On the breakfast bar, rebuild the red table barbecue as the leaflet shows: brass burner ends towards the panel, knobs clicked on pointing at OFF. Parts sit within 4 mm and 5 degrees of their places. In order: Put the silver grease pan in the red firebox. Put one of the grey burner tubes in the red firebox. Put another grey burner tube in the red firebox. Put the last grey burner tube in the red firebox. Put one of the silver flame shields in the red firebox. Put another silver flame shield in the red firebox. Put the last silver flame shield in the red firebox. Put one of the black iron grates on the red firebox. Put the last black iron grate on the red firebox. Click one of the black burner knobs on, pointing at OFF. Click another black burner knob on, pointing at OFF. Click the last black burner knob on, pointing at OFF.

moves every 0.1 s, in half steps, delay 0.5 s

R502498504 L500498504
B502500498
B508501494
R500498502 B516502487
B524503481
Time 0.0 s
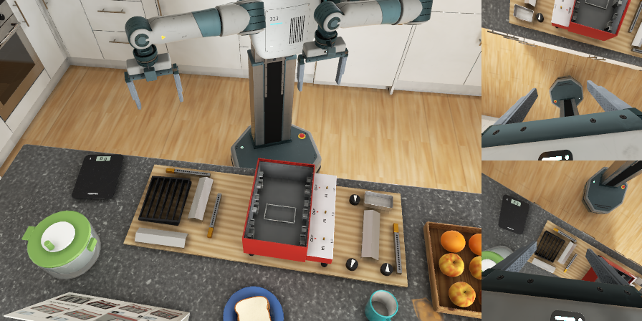C552 R420725482501600500598499521128e496671519 L555736509500600500402500480128e632684543

B532503475
L502502496 B539504470
B544504466
B547504463
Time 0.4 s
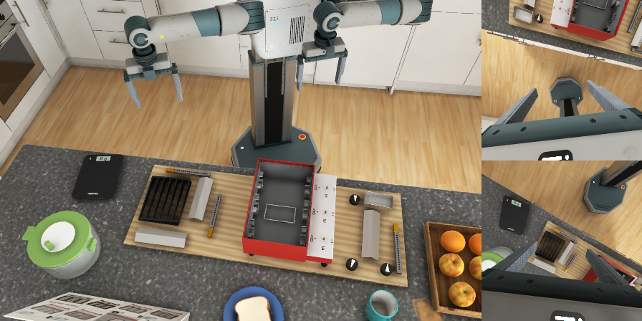C552 R419725483501600500598499520128e495671518 L554735508500600500402500481128e631684541

B550504460
B552505458
B552505458
B551504460
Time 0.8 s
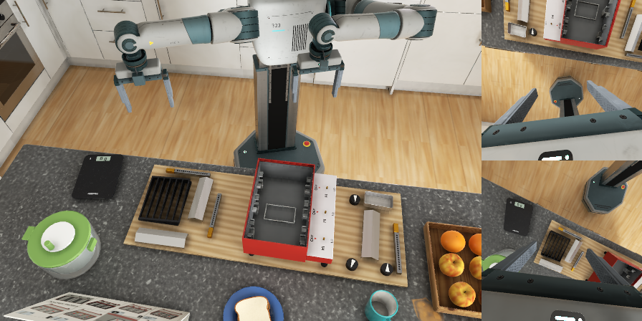C552 R412725477501600500599499512128e491671509 L549736491500600500401500489128e628684522

B548504462
B545504465
B540504468
B534504473
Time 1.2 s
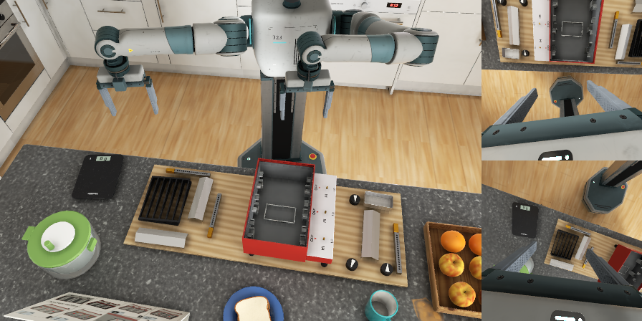C552 R399725471501600500600499500128e482671494 L537736469500600500400500500128e620684491

B526503478
B519502485
B511501491
hold
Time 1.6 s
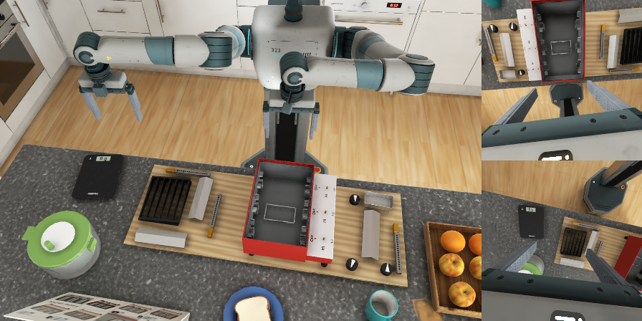C552 R387725467501600500599499489128e471671480 L524736449500600500401500511128e608684461

hold
hold
hold
hold
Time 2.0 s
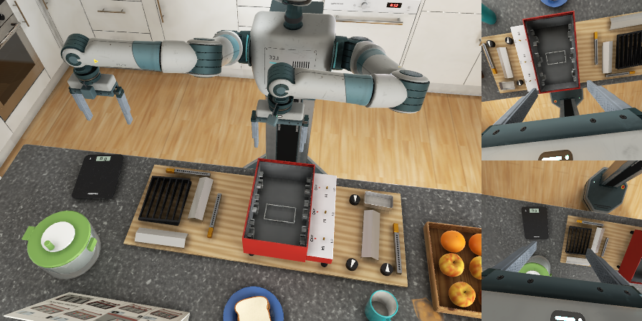C552 R381725465501600500599499484128e465670473 L516736440500600500401500517128e600683445

hold
hold
hold
hold
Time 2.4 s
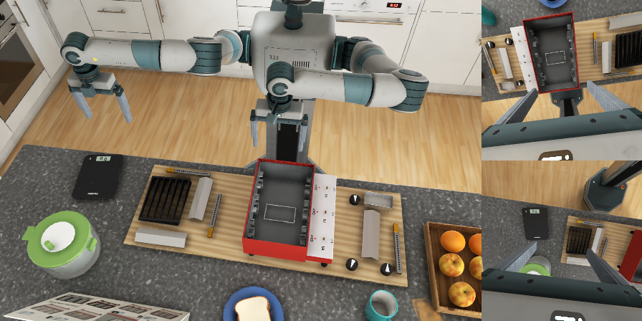C552 R381725466501600500599499483128e464670472 L516736441500600500402500517128e599683444

L524514504500492500460
R503498501 L547532501500480500460
L578554499500466500460
L599566497500454500479
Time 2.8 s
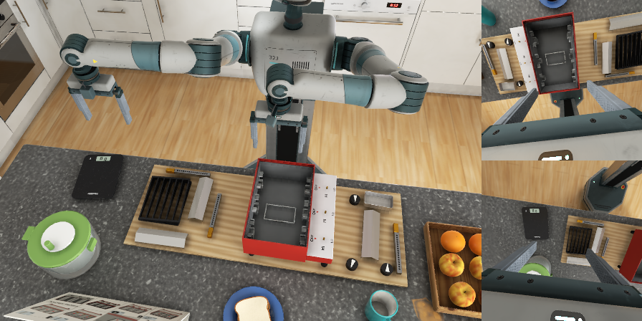C552 R380725465501600500599499483128e464671472 L516736440500600500402500517128e599684443

L616576500500448500500
L623582501500444500500e623542512
L626584502500442500500e626544519
L626586502500440500500e624546525
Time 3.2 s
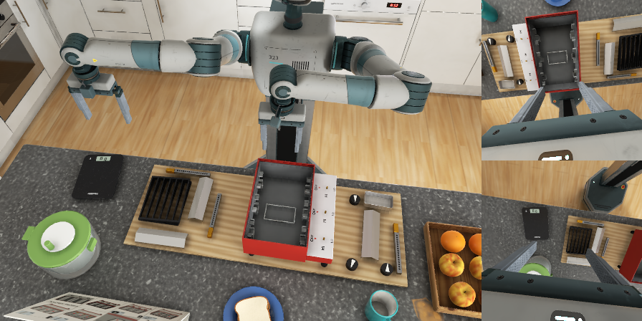C552 R380725466501600500599499483128e464671472 L519739440500600500401500512088e602685443

L623586501500440500500e623550530
L623586501500440500500e618554535
L625586500500440500500e613554542
L626586501502440499500
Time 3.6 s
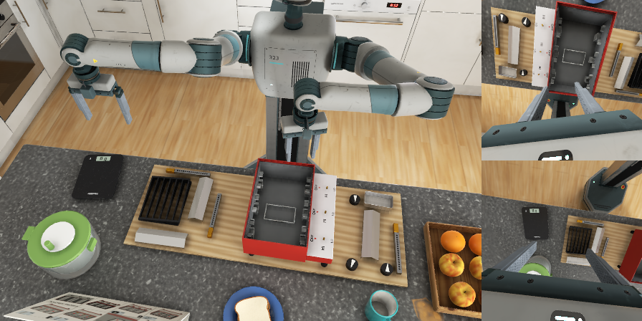C552 R381725465501600500599499483128e464671472 L536751439500600500401500485067e618690444

L625586500500440500500
L623584501500440500500
L623586501499440498500
L623584501499440498500
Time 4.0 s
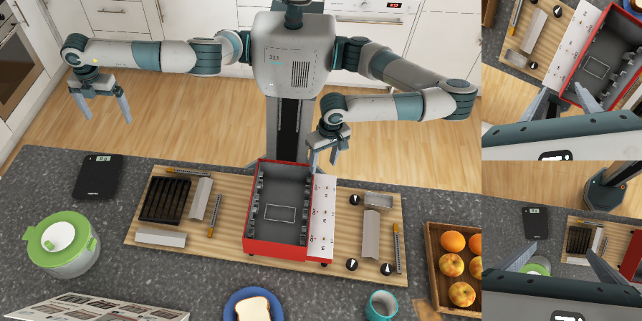C552 R381725465501600500599499483128e464671472 L555764439500600500411500454067e638697448

L623586501499440498500e591556573
L623584501500440500500e584550579
L619582501500444500500
L613578502500450500500
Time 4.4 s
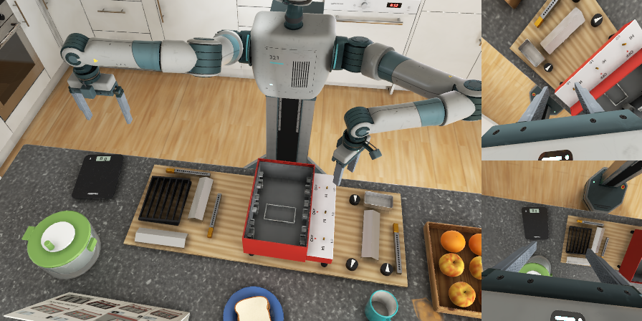C552 R381725465501600500599499483128e464671472 L575778438500600500430500428067e656706456

L597566501499462498500
L577552502499476498500
L547532501
hold
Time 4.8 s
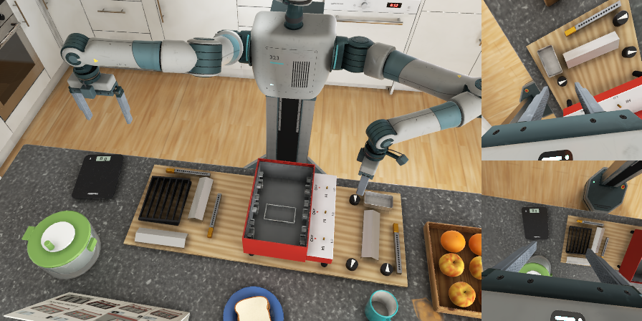C552 R381725465501600500599499483128e464671472 L594791438500600500457500410067e671715468

L508504503
hold
hold
L499498503
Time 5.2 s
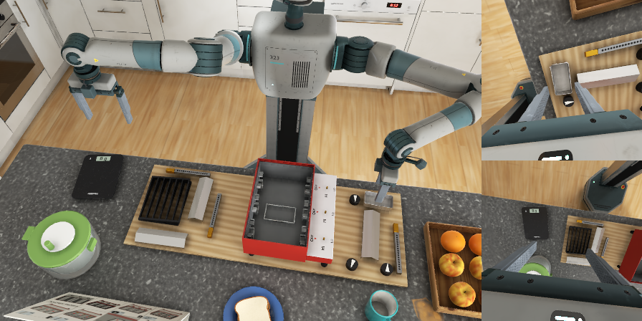C552 R381725465501600500599499483128e464671472 L608802438500600500476500403067e681722479

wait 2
L497498504
L497496504
hold
L497496504
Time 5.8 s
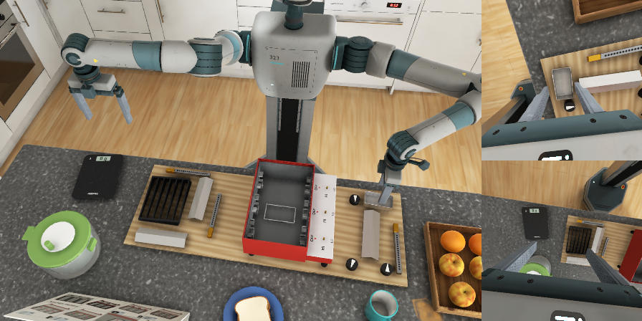C552 R381725465501600500599499483128e464671472 L611803438500600500477500403067e683723482

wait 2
L498512501
L497528499500502500500
L497546499
L497554499
L498552501
L499544503
L500528504e495504494
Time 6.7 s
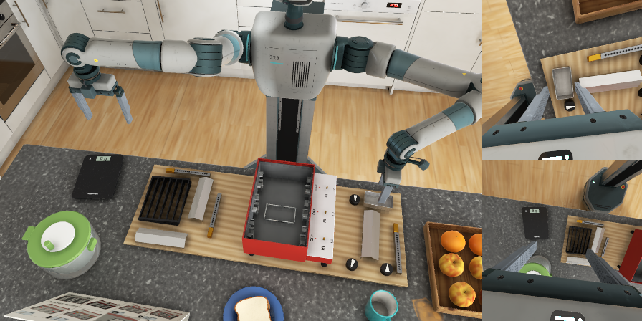C552 R381725465501600500599499483128e464671472 L610803438500600500477500403067e682723481

L499514503
hold
hold
hold
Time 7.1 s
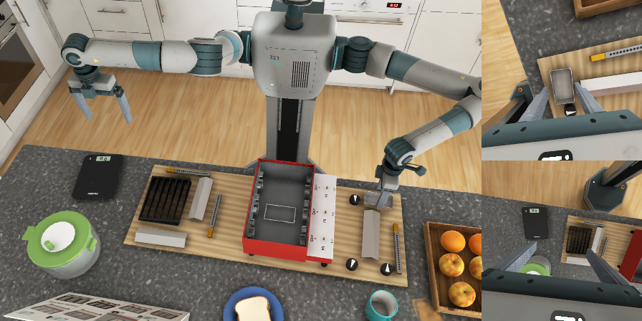C552 R381725465501600500599499483128e464671472 L610811437500600500476500403067e682726480

hold
L499498503500500500486
hold
hold
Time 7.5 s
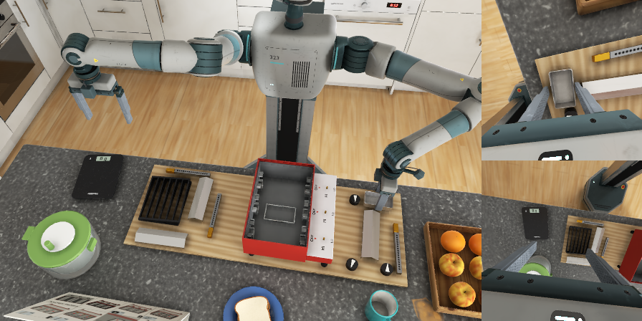C552 R381725465501600500599499483128e464671472 L610815438500600500476500403067e681727480

hold
L499498503500500500497
hold
hold
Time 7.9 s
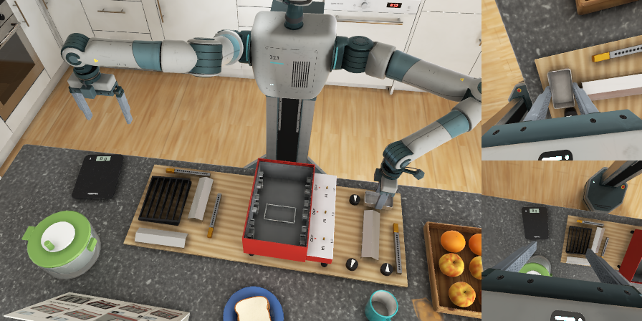C552 R381725465501600500599499483128e464671472 L610815438500600500476500403055e681726480

L499472503
L499442503
L498404501
L496380502
L495362503
L490354503e495450498
L474354497e482442482
L454362494e466438463
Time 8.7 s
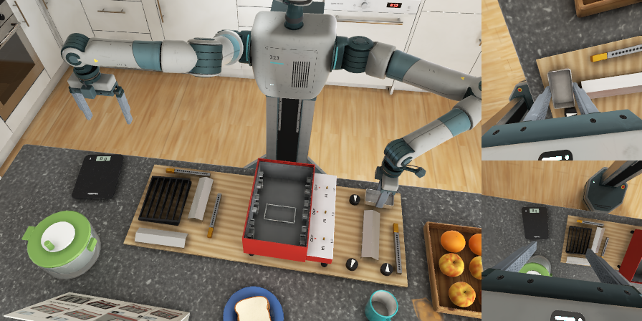C552 R381725465501600500599499483128e464671472 L610810438500600500476500403055e682726480

L423384489502498499500e441438436
L396408485e424438420
L372440482502496499500e402444404
L359464477e392450400
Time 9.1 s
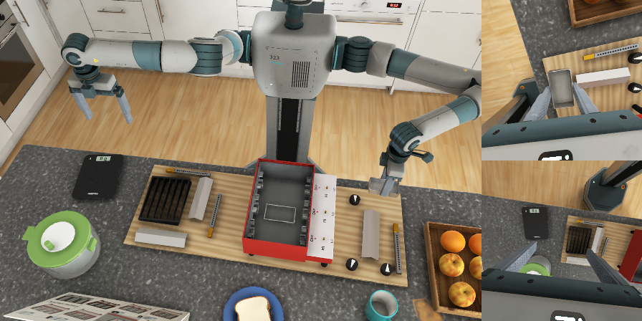C552 R381725465501600500599499483128e464671472 L610790437500600500476500403055e682720482

L351482476500496500500
L351492476
L350498477498498501500
L350500477498498501500
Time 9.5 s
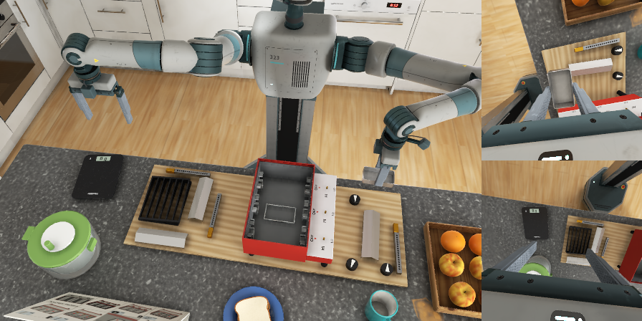C552 R381725465501600500599499483128e464671472 L598772435500600500477500403055e676710475

L350500477e365482427
L350498477498496501500e360482436
L350498477e357488442
L351498476e356494449
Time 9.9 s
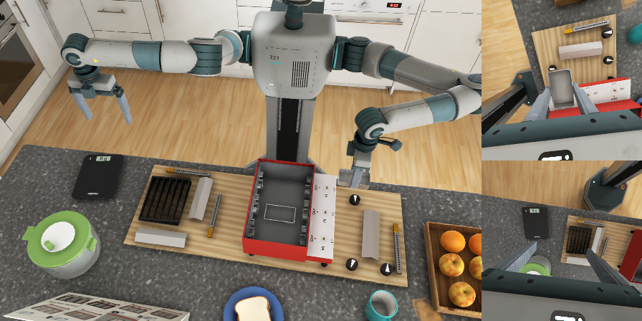C552 R381725465501600500599499483128e464671472 L576769431501600501479501402055e658703459

L353506475499498503500e358498457
L356520476499498503500e360510463
L371548480499496503500
L391576483
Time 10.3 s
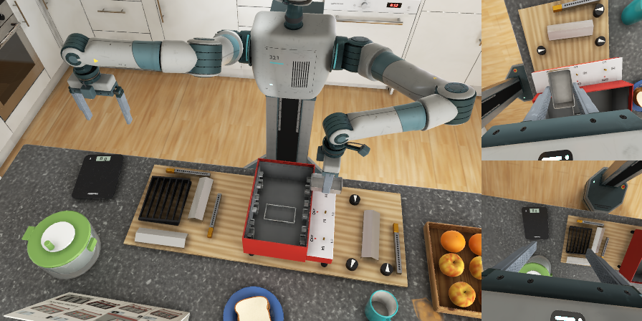C552 R381725465501600500599499483128e464671472 L553770427501600500480500402055e638700447

L427602488498498501500
L459614494
L487608497
L501588502
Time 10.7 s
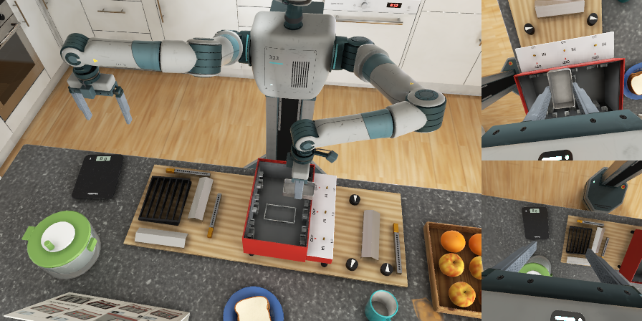C552 R381725465501600500599499483128e464671472 L530771423501600501481501402055e616699440

L506558504
hold
hold
hold
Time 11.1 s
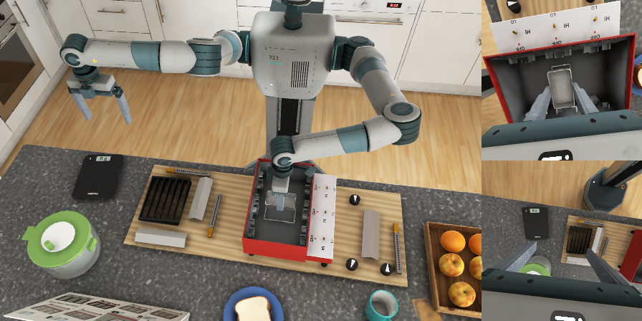C552 R380725465501600500599499483128e464671472 L518786421501600500482501402055e601707436

hold
hold
hold
hold
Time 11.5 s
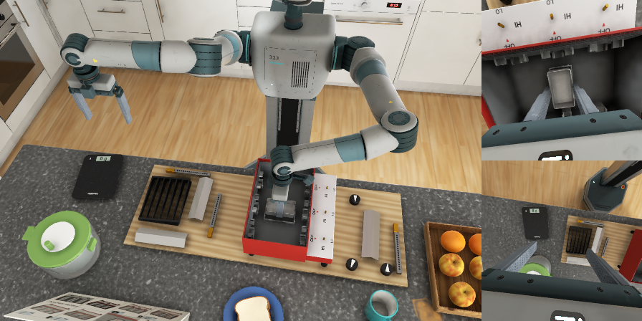C552 R381725465501600500599499483128e464671472 L518796421501600500482500402055e601713435

L505498502
hold
hold
hold
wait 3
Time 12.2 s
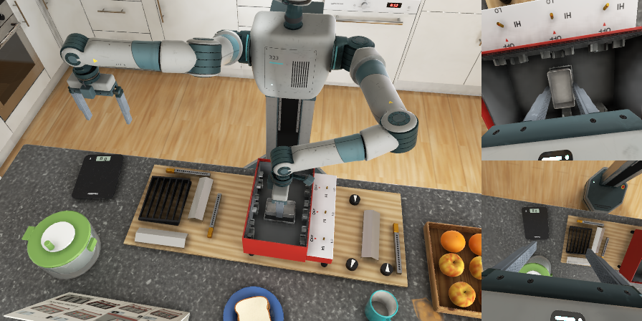C552 R381725465501600500599499483128e464671472 L518796421500600500482500402055e601714435

hold
L502504499504500496500
L502510499509500491500
L500514500512500489500
L500514500512500489500
L500514500
L501514502
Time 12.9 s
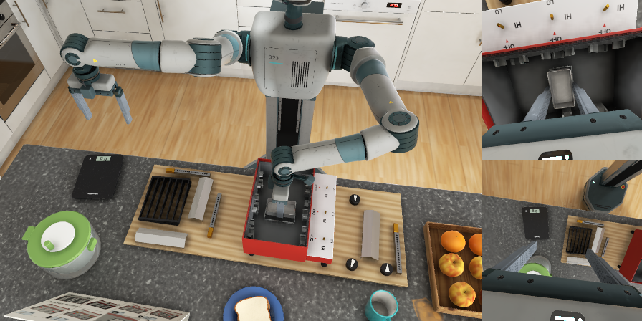C552 R381725465501600500599499483128e464671472 L519796421500600500482500402055e601714435

L497512499
L494508496
L493506495496500502500
L496506497492500506500
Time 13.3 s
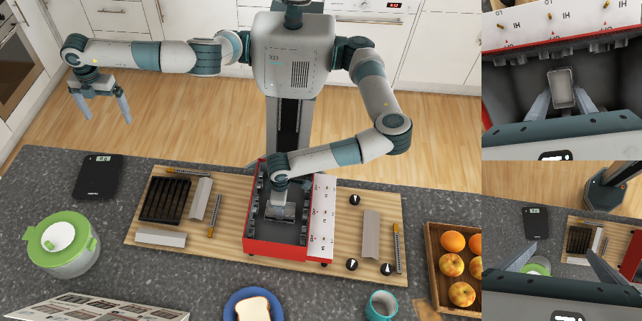C552 R380725465501600500599499483128e464671472 L519798420506600506483507402055e597715435

L500508500489500510500
L503510501488500511500
L504508503489500510500e525502501
L504506504e516500501
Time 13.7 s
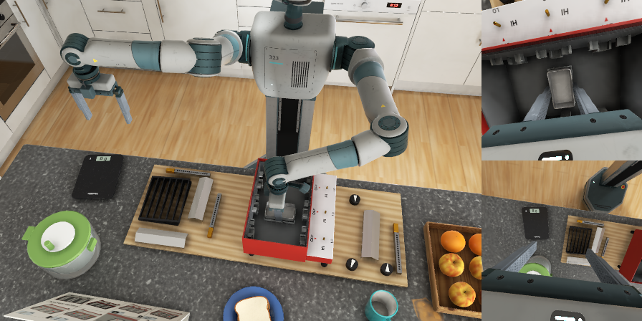C552 R381725465501600500599499483128e464671472 L518800420507599507483508402055e595717434

L504502504e512500501
R502498504 Le504502500
hold
hold
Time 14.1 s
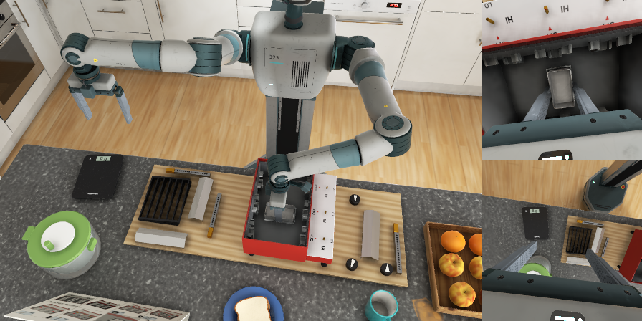C552 R381725466501600500599499483128e464671472 L518801420503600502482503402055e598717434

hold
hold
L501498502500500500519
hold
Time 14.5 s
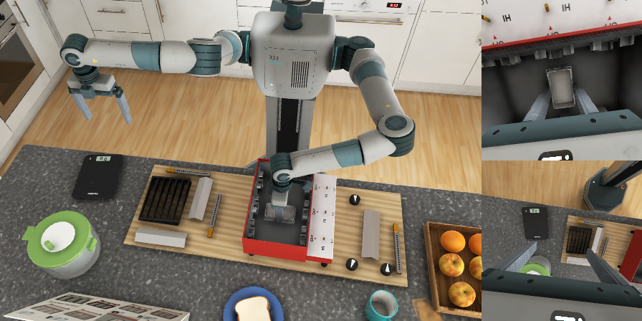C552 R380725465501600500599499483128e464671472 L518802420501600500482500402055e600717435

hold
hold
L504494503
L504472503
L507442501
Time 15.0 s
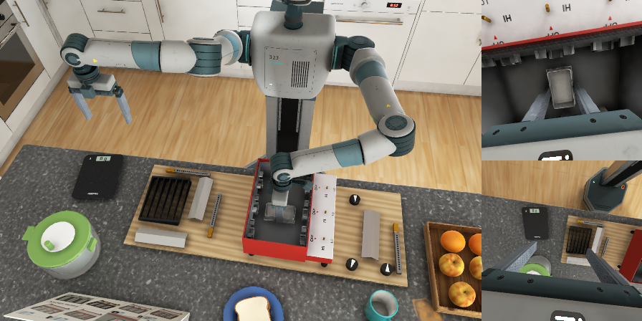C552 R381725465501600500599499483128e464670472 L518802420501600500482500402073e600717435

L517408498500498500500
L532384493500492500500
L556376487500476500500e552430519
L580382480500460500500e570432523
L605404474500446500500e588444528
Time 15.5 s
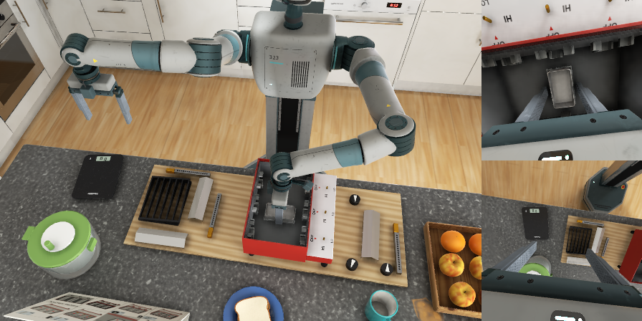C552 R381725465501600500599499483128e464670472 L518802420501600500482500402074e600717435

L624426467500440500500e600460530
L639456464500436500500
L646478460500436500500
L648500461502434499500
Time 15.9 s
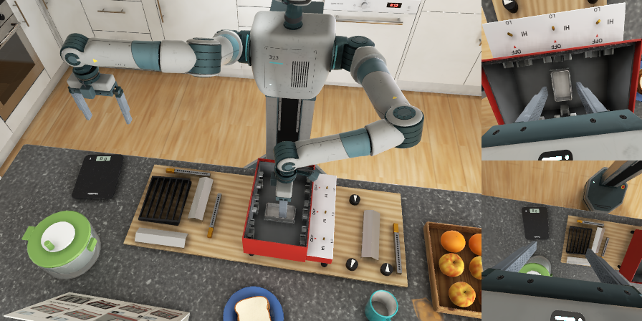C552 R380725466501600500599499483128e464670472 L522786419500600500486500401074e605708436

L647514459500434500500
L647528462500434500500
L645538463499434498500e590526537
L642546462499434498500e581528536
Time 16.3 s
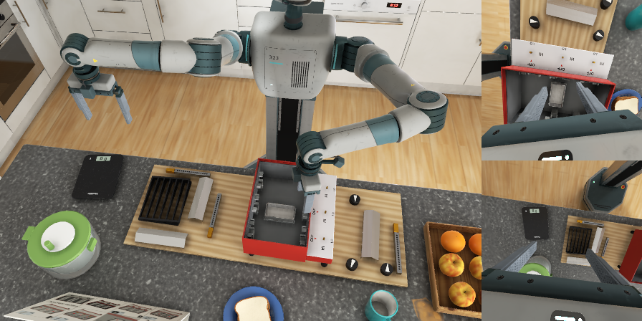C552 R381725466501600500599499483128e464671472 L539773414500600500516500401074e620700441

L639552464499434498500e577530537
L636558463500434500500e568538533
L637564465500436500500e564540533
L632568465500436500500e556540530
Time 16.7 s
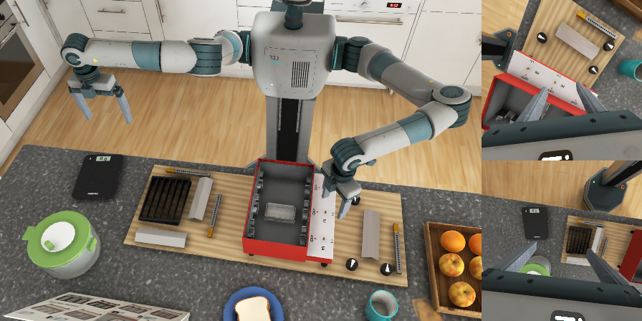C552 R381725465501600500599499483128e464671472 L562775407500600500549500413074e638702447

L631574466499436498500
L622576468499438498500
L611576471499444498500
L593570476499458498500
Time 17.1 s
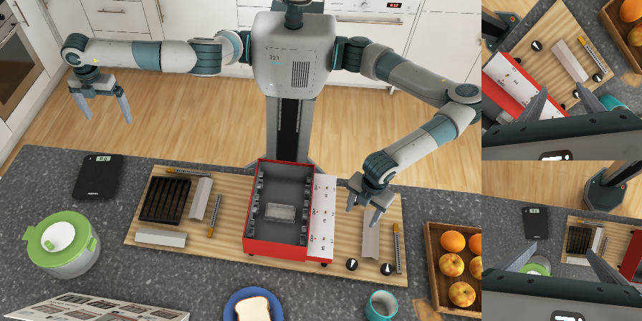C552 R381725466501600500599499483128e464671472 L583782401500600500576500435074e651707453

L572558482499474498500
L544538489
hold
hold
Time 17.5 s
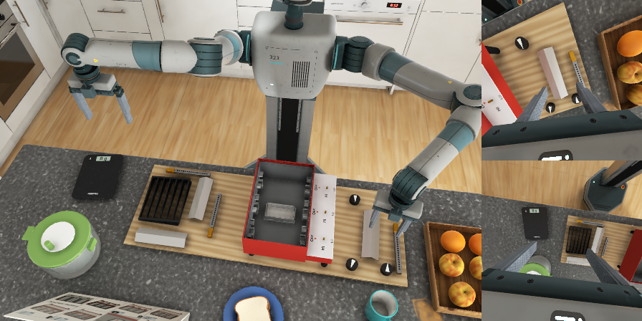C552 R381725465501600500599499483128e464671472 L604794395500600501594501465074e660713458

hold
hold
hold
hold
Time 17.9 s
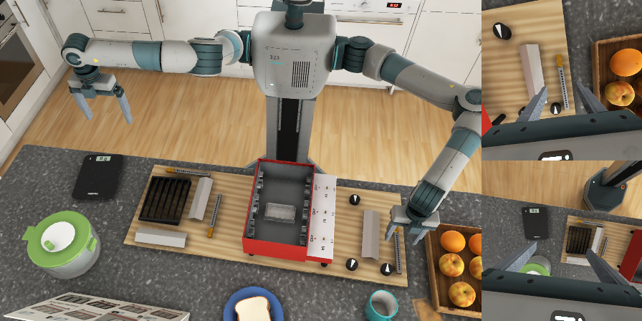C552 R381725465501600500599499483128e464671472 L616804392500600501599500483074e664718460

hold
L497496504
L496496504
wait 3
L496512502500500500460
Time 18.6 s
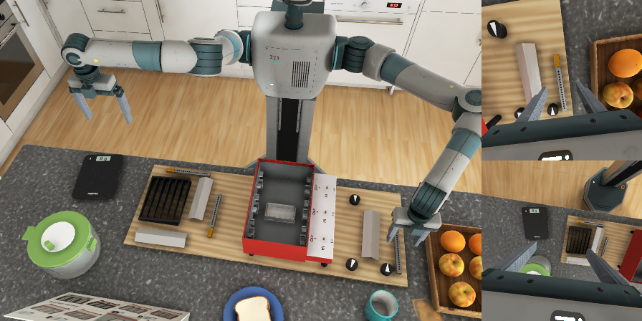C552 R381725465501600500599499483128e464671472 L617805391500600501599500483074e664719461

L496528502500500500460
L496546502500500500470
L496556502
L496554502
L497544504
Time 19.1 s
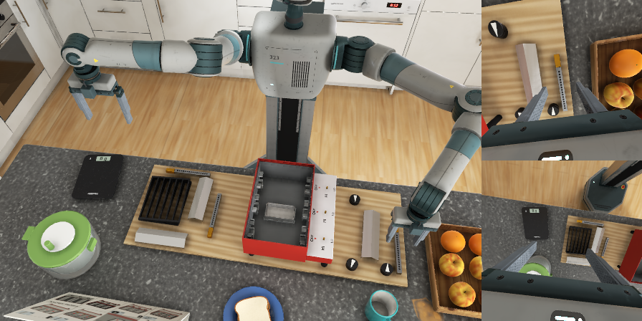C552 R381725465501600500599499483128e464671472 L617805392500600501599500483074e664719461

L497528504e492512493
Le493502495
L499504503
hold
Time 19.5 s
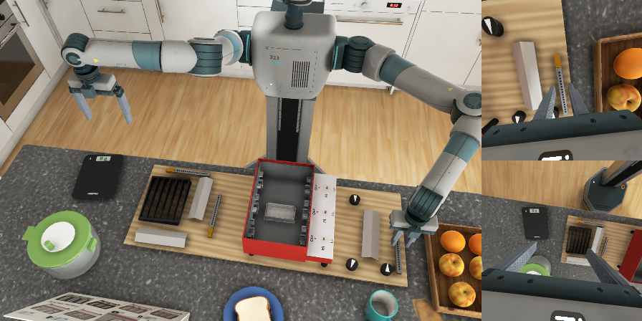C552 R381725465501600500599499483128e464671472 L617810391500600501599500483032e663721460

hold
hold
L499498503500500500468
hold
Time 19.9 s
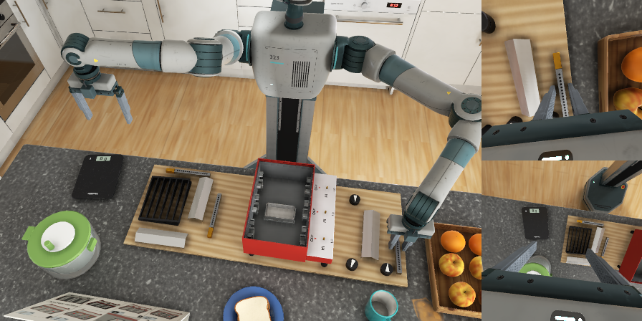C552 R381725465501600500599499483128e464670472 L616816392500600501599500483032e662724459

hold
hold
hold
hold
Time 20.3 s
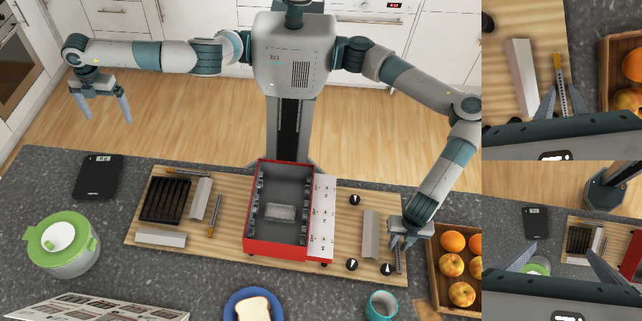C552 R381725465501600500599499483128e464671472 L616817391500600501599500483032e662723459

L499470503
L498442501
L498404501
L497376504
L497360504500502500500
L496352504500506500500e496440506
L485350510500520500500e495440507
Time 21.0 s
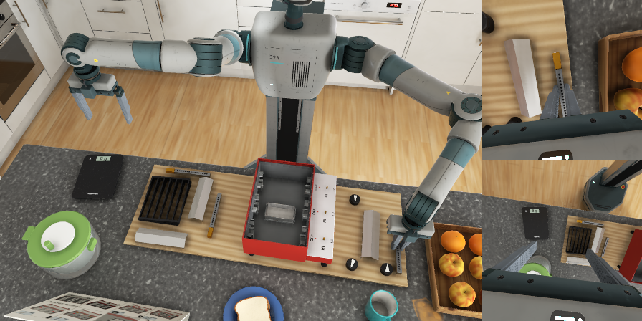C552 R381725465501600500599499483128e464671472 L616816392500600501599500483015e662723459

L471354519500534500500e488438504
L446370534500548500500e484444499
L423390548500554500500
L399420562502558499500
